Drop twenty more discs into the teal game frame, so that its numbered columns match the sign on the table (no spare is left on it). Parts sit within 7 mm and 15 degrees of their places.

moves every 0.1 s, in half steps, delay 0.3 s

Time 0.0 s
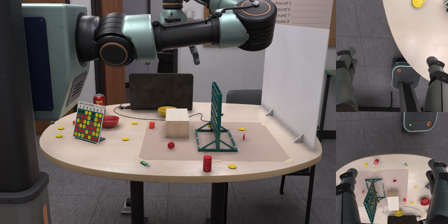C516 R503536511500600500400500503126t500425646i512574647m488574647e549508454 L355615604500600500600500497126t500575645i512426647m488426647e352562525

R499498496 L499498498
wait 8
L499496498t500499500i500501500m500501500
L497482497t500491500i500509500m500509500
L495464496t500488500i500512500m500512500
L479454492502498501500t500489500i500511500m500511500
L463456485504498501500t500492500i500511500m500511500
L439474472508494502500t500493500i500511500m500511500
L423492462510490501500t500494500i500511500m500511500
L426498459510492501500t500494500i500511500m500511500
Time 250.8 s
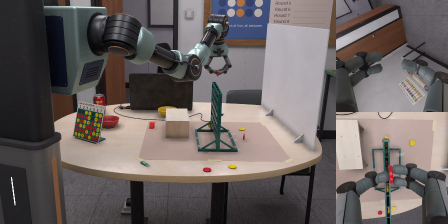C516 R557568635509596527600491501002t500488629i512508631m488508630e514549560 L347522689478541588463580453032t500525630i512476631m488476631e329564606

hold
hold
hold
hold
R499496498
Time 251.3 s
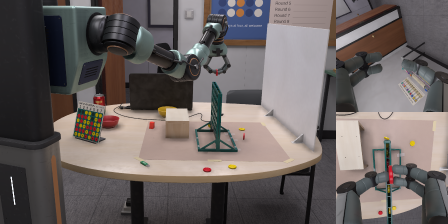C516 R556567635509596527600491501002t500488629i512508631m488508630e514550560 L346522690478542588463580453032t500525630i512476631m488476631e329564607

R499488496
R499476496
R500460500499500502500
R500456508501500504500
R498490531504502509500
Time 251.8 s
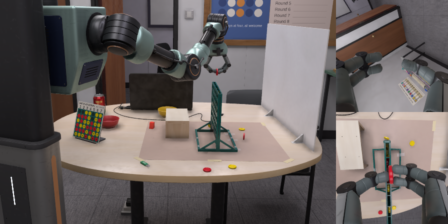C516 R556566635509596527600491501002t500488629i512508631m488508630e514549560 L346522690478542588463580453032t500525630i512476631m488476631e329564606

R495536548505504512500
R493558546506504510500
R495556534504502507500
R498546516
R498532506
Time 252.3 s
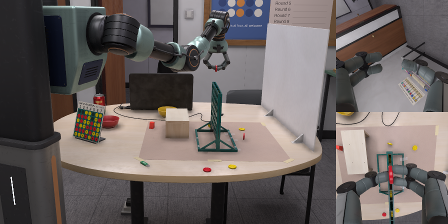C516 R555566643503596529600498499002t500489629i512508631m488508630e514542564 L346522690478542588463580453032t500525630i512476631m488476631e329564606

R499518498
hold
hold
R499498498502500501500
hold
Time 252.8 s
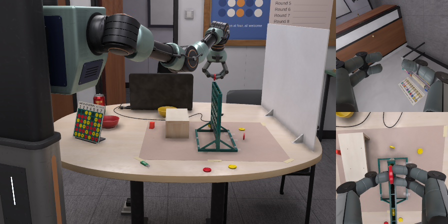C516 R555575647500595530600500498002t500489629i512508631m488508630e512542565 L346522690478542588463580453032t500525630i512476631m488476631e329564607

hold
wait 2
R499496496
hold
R499498496
hold
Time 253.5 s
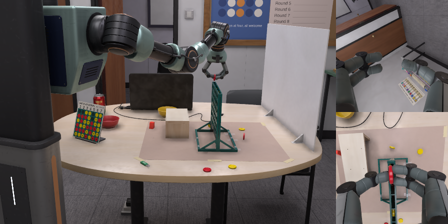C516 R555575647500595531600500498002t500489629i512508631m488508630e512543565 L346522690478542588463580453032t500525630i512476631m488476631e329564607

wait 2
R499504498499502496500
R499510498500504492500
R499514498500504494500
R499512498
R499510498
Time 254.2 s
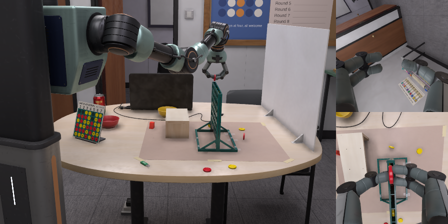C516 R555576646502595531600498497002t500489629i512508631m488508630e512544565 L346522690478542588463580453032t500525630i512476631m488476631e329564607

R499508496
hold
hold
hold
R501496498t500502499i500498499m500498499
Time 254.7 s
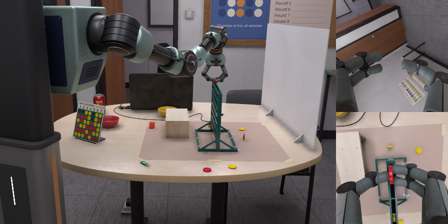C516 R555579646505595530600496496002t500488629i512508631m488508630e511546564 L346522690478542588463580453032t500525630i512476631m488476631e329564607

Rt500501500i500499500m500499500
R499494498t500498500i500502500m500502500
R499494498t500497500i500503500m500503500
R499486496t500496500i500504500m500504500
R503474490500498500500t500492500i500509500m500509500
R513462477498496499500t500489501i500513500m500513500
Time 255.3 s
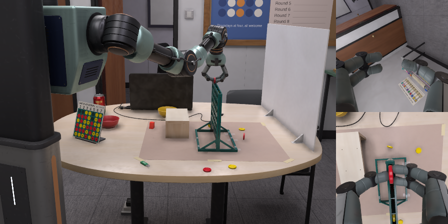C516 R555579646505595530600496496005t500487629i512509631m488509631e511546564 L346522690478542588463580453032t500525630i512476631m488476631e329564607

R525458463496490499500
R543468442494484498500
R561486424492478500500
R568506413492474500500t500500499
R566516413492474498500
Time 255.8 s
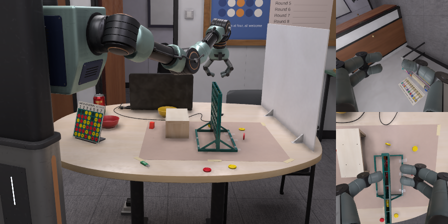C516 R559571641504596529600496501029t500476630i512522631m488522631e514544563 L346522690478542588463580453032t500525630i512476631m488476631e329564607

R559526409491474495500
R553530409490476493500
R544538411490480491500
R538546411492484492500
R530554407494486492500
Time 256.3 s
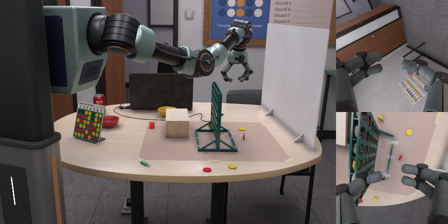C516 R575575619501598522597494524032t500475629i512523631m488524631e525545551 L346522690478542588463580453032t500525630i512476631m488476631e329564606

R524554409495488495500
R518554407495488495500
R510556405495488495500
R499554406495486495500
R489556406495484496500
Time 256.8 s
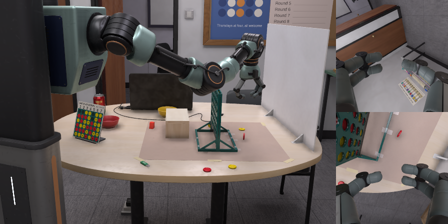C516 R584588595505599516592489538032t500475629i512523631m488524631e531554531 L346522690479542588463580453032t500525630i512476631m488476631e329564607

R478556409492482498500
R464556413490480497500
R452558420490480499500
R443560430489482503500
R439562437490484506500
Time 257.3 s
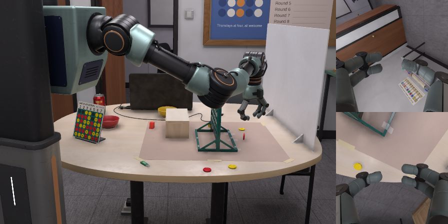C516 R582603571507599511585488552032t500475629i512523631m488524631e535556501 L346522690478542588463580453032t500525630i512476631m488476631e329564607

R437562445492484508500
R443558453492486508500
R451556461494490507500
R466546474496494505500
R481534486
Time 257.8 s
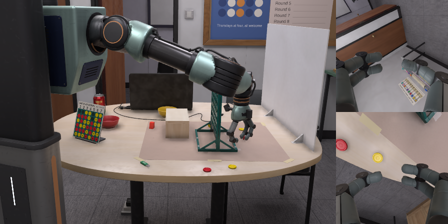C516 R567620555503600503576496565032t500475629i512523631m488524631e537543481 L346522690478542588463580453032t500525630i512476631m488476631e329564607

R491518493
R497506497
R499498498498500499500
hold
R499496498500500500500
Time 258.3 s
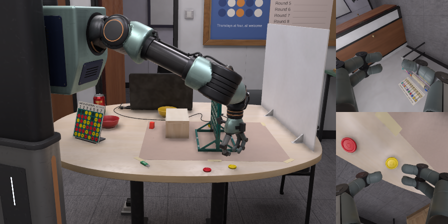C516 R561630550500600501573499568032t500475629i512523631m488524631e534548478 L346522690478542588463580453032t500525630i512476631m488476631e329564607

hold
hold
R498526499
R498552501
R495560503
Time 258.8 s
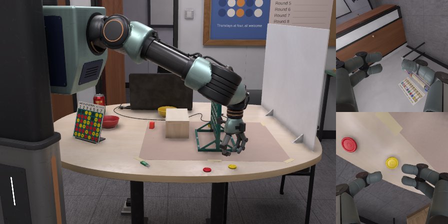C516 R561630550500600500573500568032t500475629i512523631m488524631e534548478 L346522690478542588463580453032t500525630i512476631m488476631e329564607

R498548501
R498532499
R498520499
hold
R499502498
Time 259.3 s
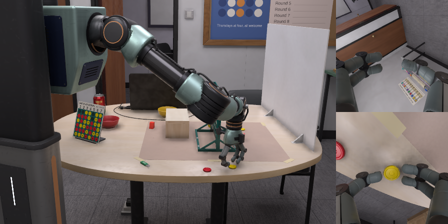C516 R561642551500600500573500568032t500475629i512523631m488524631e527562481 L346522690478542588463580453032t500525630i512476631m488476631e329564607

R499498498
hold
Rt500505501i500496500m500496500
R501498498i500495500m500495500
Rt500505500i500495500m500495500
Rt500499499i500500499m500499499
Rt500501498i500500499m500498498
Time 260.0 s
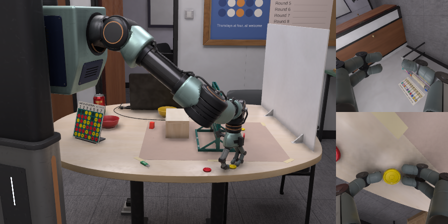C516 R561644551500600500573500568030t500476629i512523631m488523631e526564482 L346522690478542588463580453032t500525630i512476631m488476631e329564607

Rt500502498i500499499m500497498
R499496498t500503499
R501486498
R504472499t500503499i500498499m500496499
R509454505499500502500t500504499
R513436512499498504500i500498500m500495499
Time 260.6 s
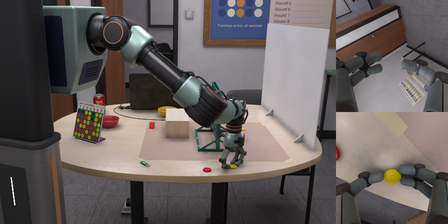C516 R561644551500600500573500568025t500478629i512519630m488521630e526564482 L346522690478542588463580453032t500525630i512476631m488476631e329564607

R521414522498494506500t500505498i500498500
R525400530500492508500i500498500m500494498
R525396536501492513500t500505498m500493498
R522394539504490516500i500498499
R513394543508488517500
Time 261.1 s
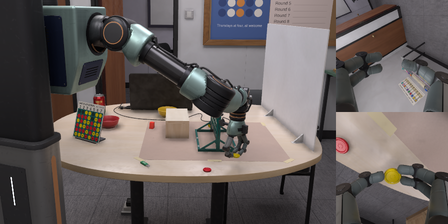C516 R564630553498600499572502570023t500479629i512516629m488521631e532556483 L346522690478542588463580453032t500525630i512476631m488476631e329564607

R506394545511488520500
R495398546515488521500
R488400549521488521500
R480402550526490520500
R472406555528490518500
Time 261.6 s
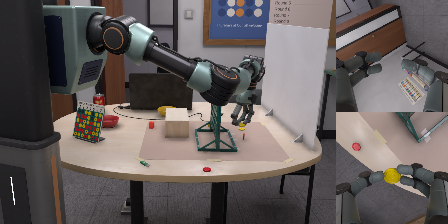C516 R569603564484599504564508576022t500479630i512516629m488521631e537552494 L346522690478542588463580453032t500525630i512476631m488476631e329564607

R461414558530490519500
R450422561531488521500
R438434559531486523500
R430446555529484523500
R423458551529482523500
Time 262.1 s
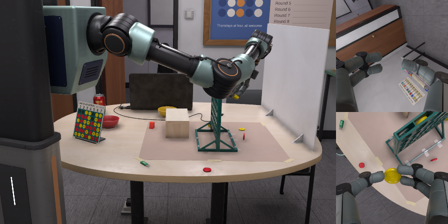C516 R563578579466591523555500583022t500479630i512516629m488521631e539548504 L346522690478542588463580453032t500525630i512476631m488476631e329564607

R419468550527482522500
R412478548524480525500
R404484546522478527500
R398494544517480528500
R397502542513484527500
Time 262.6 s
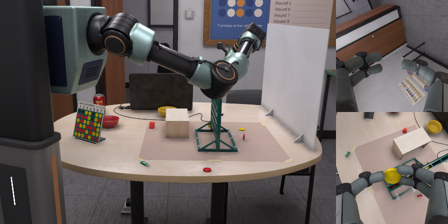C516 R544565595444574538544487589022t500479630i512516629m488521631e537552510 L346522690478542588463580453032t500525630i512476631m488476631e329564607

R396508537509488527500
R392510536506488531500
R393502532504488530500
R399490528505486528500
R420472517506486523500
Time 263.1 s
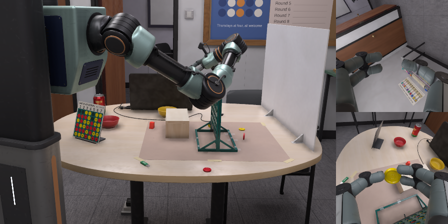C516 R518564607423552536532484593022t500479630i512516629m488521631e529563520 L346522690478542588463580453032t500525630i512476631m488476631e329564607

R446462508508486517500
R472472503506492510500
R492488500
R501496498502500501500
R501498496i500499500m500493496
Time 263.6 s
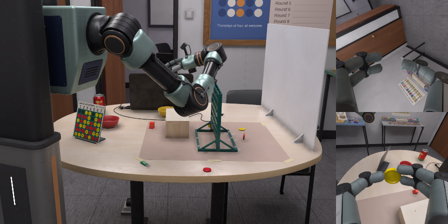C516 R494559613409532527524485596022t500479630i512516629m488521631e518572530 L346522690478542588463580453032t500525630i512476631m488476631e329564607

hold
hold
B501496502
B501488506
B502478511
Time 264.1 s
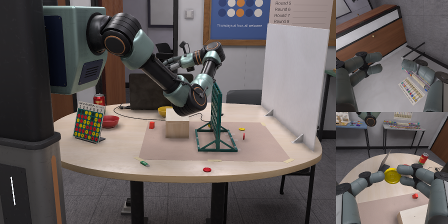C516 R493558613408530527523484596022t500479630i512516629m488521631e517573531 L346522690478542588463580453032t500525630i512476631m488476631e329564607

B504470515
B505461519
B506454522
B507448526
B508441530
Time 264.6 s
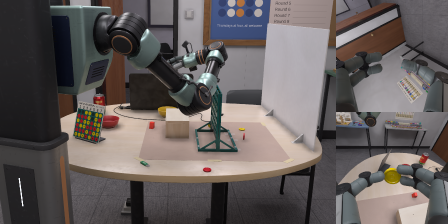C516 R497558614408530524520484597022t500479630i512515629m488521631e524573532 L348522687476542588464580452032t500525630i512476631m488476631e334564603

B509437532
B510432534
B510430535
B510428536
B510427536
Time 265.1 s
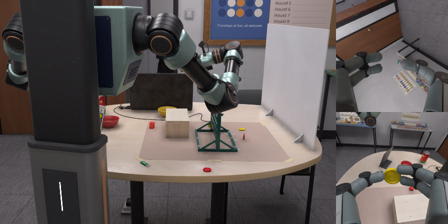C516 R515558617406530515511484598022t500479630i512515629m488521631e549573539 L359522675468542585469580449032t500525630i512476631m488476631e353564590

B510430535
B510431535
B510433534
B509437531
B508442529
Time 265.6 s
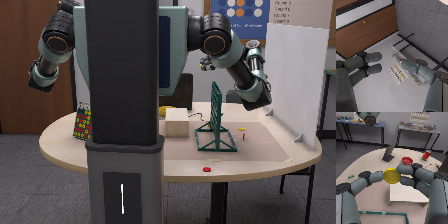C516 R538558624405530503498484599022t500479630i512515629m488521631e581573551 L376522661457542580476580445032t500525630i512476631m488476631e380564576

R499498498 B506449526
B506455523
B505464518
Rt500506496m500494498 B503472514
B502480510
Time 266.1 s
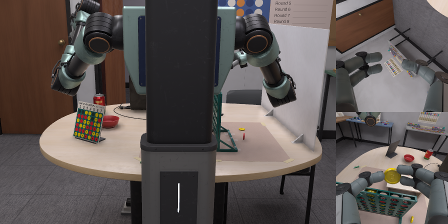C516 R556558633405530492487484598022t500479630i512515629m488521630e607573565 L391522651448542575482580443032t500525630i512476631m488476631e405564567

B501489506
hold
hold
hold
hold
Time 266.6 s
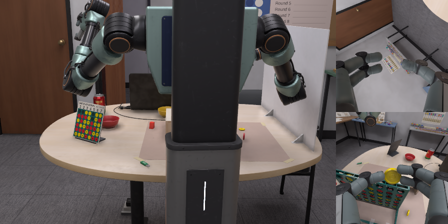C516 R563558637405530487482484597022t500479630i512516630m488521631e618573572 L398522648444542572485580442032t500525630i512476631m488476631e415564564

hold
hold
hold
hold
R505490497
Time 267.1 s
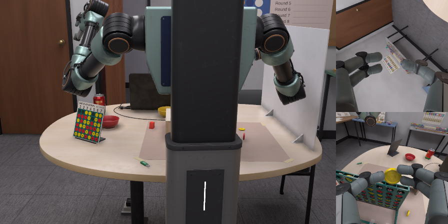C516 R563558637405530487482484597022t500479630i512516630m488521631e618573572 L397522648445542572485580442032t500525630i512476631m488476631e415564564

R511482499
R518480497501502504500
R516484494501504511500
R499510481501508519500
R477540471501512525500
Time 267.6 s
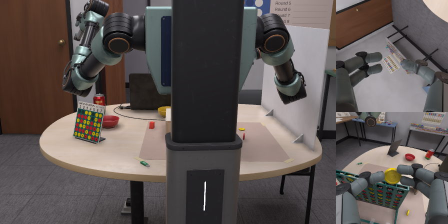C516 R564556637405530487482484597022t500479630i512516630m488521631e619572572 L397522648445542572485580442032t500525630i512476631m488476631e415564564

R467554462505514528500
R465552461507514527500
R467550470504512524500
R470546481501508519500
R474538489
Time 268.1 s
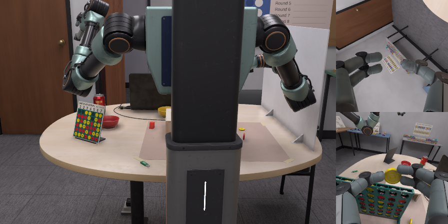C516 R562561633401513496493480598022t500479629i512516630m488521631e623577559 L397522648445542572485580442032t500525630i512476631m488476631e415564564

R481528495
R488514497
R497504497500500500500
hold
hold
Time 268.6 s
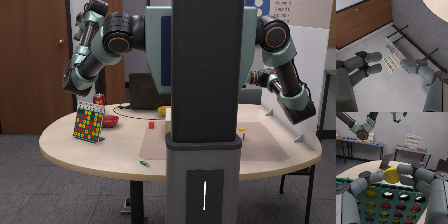C516 R554572628400500502502478598022t500479629i512516630m488521631e618585549 L397522648444542572485580442032t500525630i512476631m488476631e415564564

R501504498500496500500
R499508498500492500500
R499510498
R499510498
R501508496
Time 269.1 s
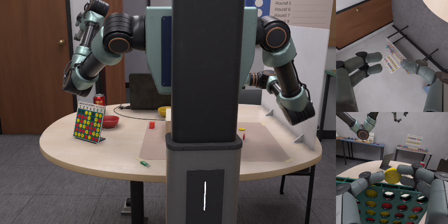C516 R554573628400500501501478598022t500479629i512516630m488521631e617585549 L397522647445542572485580442032t500525630i512476631m488476631e415564564

R501506496
hold
hold
hold
hold
